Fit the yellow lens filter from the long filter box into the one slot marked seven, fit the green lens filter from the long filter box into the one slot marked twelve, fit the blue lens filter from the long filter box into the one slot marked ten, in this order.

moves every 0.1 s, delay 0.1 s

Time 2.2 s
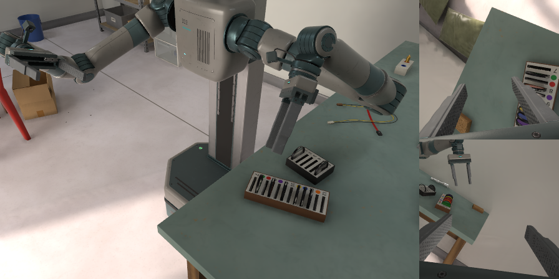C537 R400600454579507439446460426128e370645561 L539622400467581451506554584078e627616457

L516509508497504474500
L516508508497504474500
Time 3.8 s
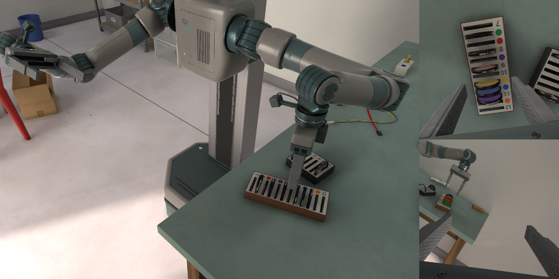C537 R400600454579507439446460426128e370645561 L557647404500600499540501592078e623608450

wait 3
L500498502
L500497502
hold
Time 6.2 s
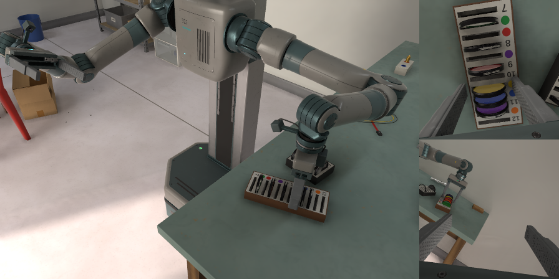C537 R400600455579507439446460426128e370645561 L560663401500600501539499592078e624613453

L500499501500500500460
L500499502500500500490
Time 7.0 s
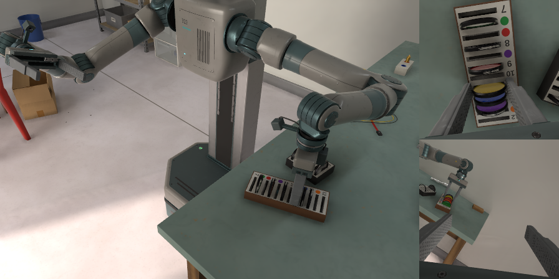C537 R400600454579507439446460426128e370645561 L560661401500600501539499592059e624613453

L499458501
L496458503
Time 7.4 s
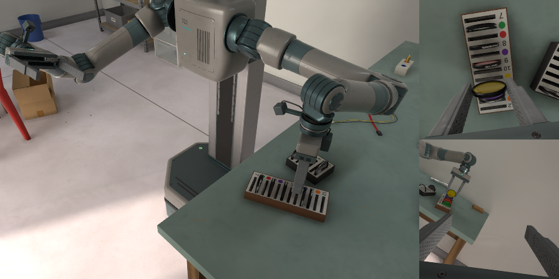C537 R400600455579507439446460426128e370645561 L559649401500600501539500592059e622610450

L464479516
L452489521
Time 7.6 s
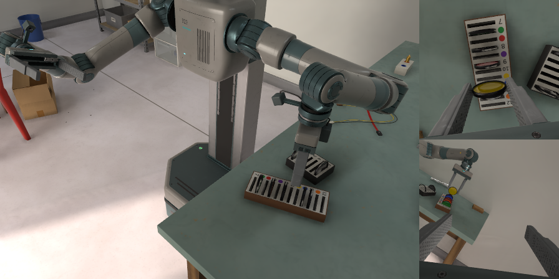C537 R400600454579507439446460426128e370645561 L557643402500600500539500592059e621608448

L445495524
L446501524
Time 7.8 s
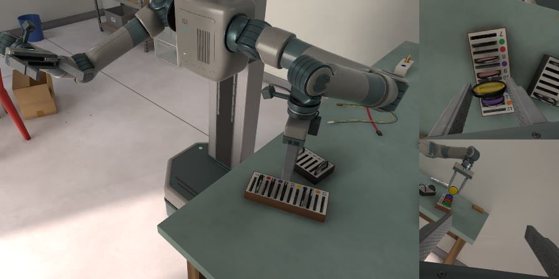C537 R400600454579507439446460426128e370645561 L550641405500600500539500592059e618604445

L452507522500500501500
L465517517
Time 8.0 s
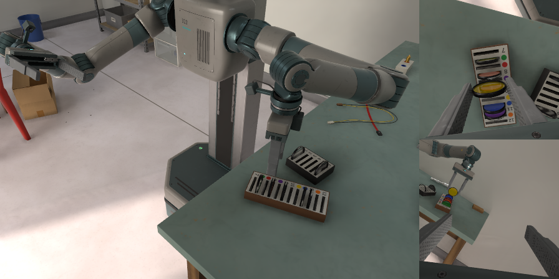C537 R400600454579507439446460426128e370645561 L541641409501600500539500592059e615599441

L478526512
L489528507
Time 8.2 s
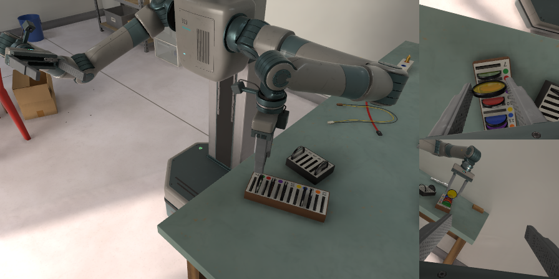C537 R400600454579507439446460426128e370645561 L534643412501600500539500592059e612596439

L495525504
L498515502
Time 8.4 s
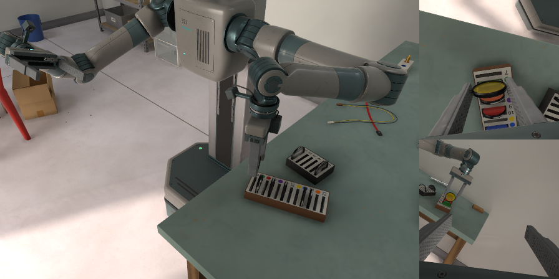C537 R400600454579507439446460426128e370645561 L532648413500600500539499592059e611596438

hold
hold
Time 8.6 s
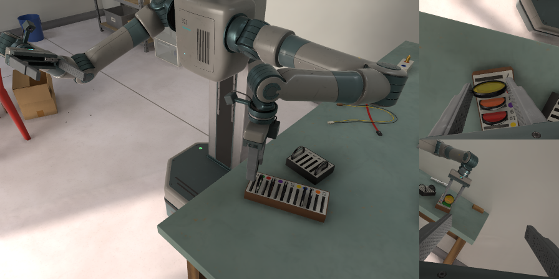C537 R400600454579507439446460426128e370645561 L531651413500600501539500592059e612596438

hold
hold
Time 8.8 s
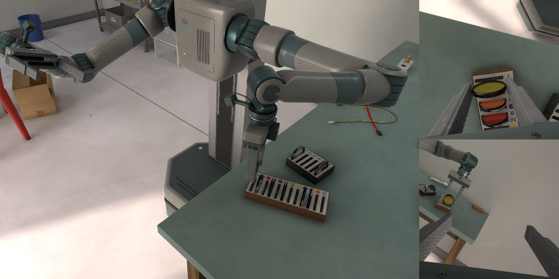C537 R400600455579507439446460426128e370645561 L531652413500600500539500592059e612597438

L500500501
L500501501
L500503501
L500504501
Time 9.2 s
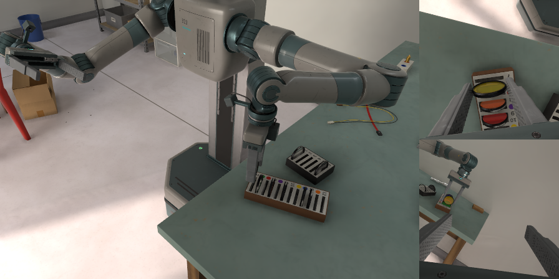C537 R400600455579507439446460426128e370645561 L531652413500600500539500592059e612597438

L500504502
L500504502
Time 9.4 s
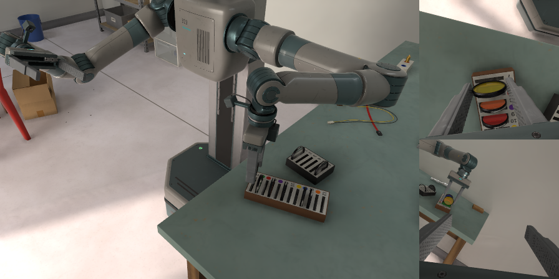C537 R400600454579507439446460426128e370645561 L531653413500600500539500592059e612597438

L501504502
L501505501
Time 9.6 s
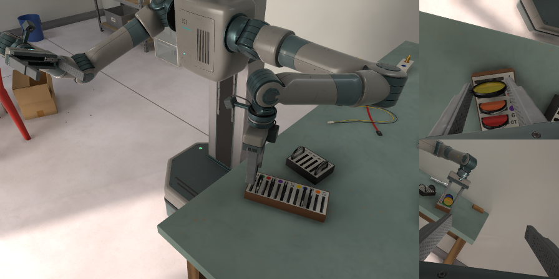C537 R400600454579507439446460426128e370645561 L531654413500600500539500592059e612597439

L500506501
L500506501
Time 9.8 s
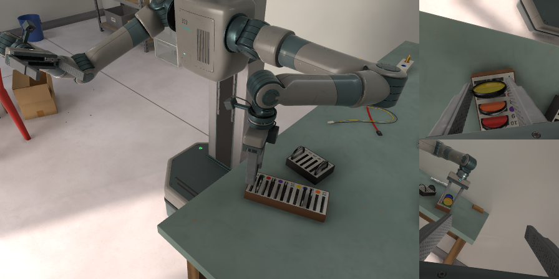C537 R400600454579507439446460426128e370645561 L531655413500600500539500592059e612597439

L500506501
L500506501
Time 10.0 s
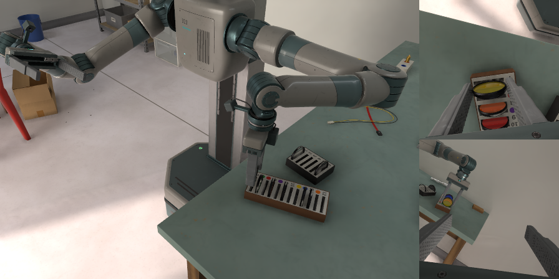C537 R400600454579507439446460426128e370645561 L531656413500600500539500592059e612598439

L500507501
L500507501
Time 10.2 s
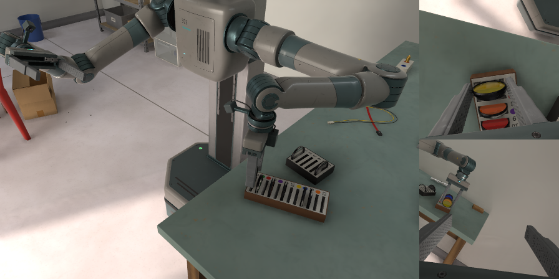C537 R400600454579507439446460426128e370645561 L531657413500600500539500592059e612598439

L500507501
L500506502
